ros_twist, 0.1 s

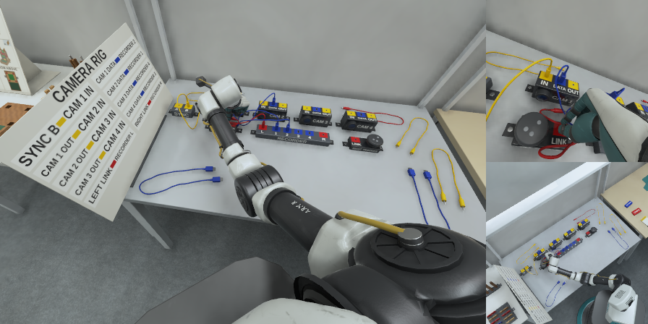R 673 -320 844, 14 10 -98, 58 -81 0, 0, tips 15 38 126, 16 53 126, 7 44 68, -10 41 60, -21 40 54. Base. Head -29 50. Camera 90 -40 1403, 52 -31 -80, -48 -88 3

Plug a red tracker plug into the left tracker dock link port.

twist: {linear: {x: 0.009, y: 0.000, z: 0.024}, angular: {x: 0.00, y: 0.00, z: 0.00}}
gripper: {position: 0.000}
thumb: {thumb_x: 0.000, thumb_y: 0.000, thumb_z: 0.000}
index: {index_x: 0.000, index_y: 0.000, index_z: 0.000}
middle: {middle_x: 0.000, middle_y: 0.000, middle_z: 0.000}
ring: {ring_x: 0.001, ring_y: 0.000, ring_z: 0.010}
little: {little_x: 0.000, little_y: 0.000, little_z: 0.000}
cmd_vel: {linear: {x: 0.000, y: 0.000}, angular: {z: 0.00}}
head: {pan: 0.00, tilt: 0.00}
